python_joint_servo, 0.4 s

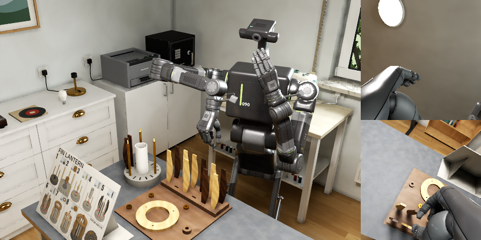R joints 114 34 -99 111 -92 82 -74, 433 -75 1153, -18 28 -94, 88 -39 -28, 5, tips 15 33 124, 16 61 125, 6 44 74, -10 40 66, -21 39 60. L joints 29 -2 -18 136 -60 25 -168, 222 39 1453, -58 -62 53, -65 -4 -76, 96, tips 15 12 123, 21 -106 124, 4 -106 125, -13 -107 122, -28 -104 102. Torso joints 381. Base. Camera 1668 295 1885, -83 -35 -44, -39 92 0
right.servo_j([1.983, 0.588, -1.731, 1.930, -1.613, 1.437, -1.296])
right.gripper.move(0.005)
right.move_thumb(0.015, 0.033, 0.124)
right.move_index(0.016, 0.061, 0.125)
right.move_middle(0.006, 0.044, 0.074)
right.move_ring(-0.010, 0.040, 0.066)
right.move_little(-0.021, 0.039, 0.060)
left.servo_j([0.499, -0.031, -0.313, 2.369, -1.050, 0.431, -2.930])
left.gripper.move(0.096)
left.move_thumb(0.015, 0.012, 0.123)
left.move_index(0.021, -0.106, 0.124)
left.move_middle(0.004, -0.106, 0.125)
left.move_ring(-0.013, -0.107, 0.122)
left.move_little(-0.028, -0.104, 0.102)
torso.move(0.381)
base.move(0.000, 0.000, 0.000)

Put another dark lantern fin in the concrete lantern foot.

right.servo_j([1.989, 0.535, -1.725, 1.910, -1.813, 1.582, -1.400])
right.move_thumb(0.015, 0.032, 0.124)
right.move_index(0.016, 0.060, 0.125)
right.move_ring(-0.010, 0.041, 0.065)
left.servo_j([0.499, -0.031, -0.313, 2.369, -1.051, 0.430, -2.929])
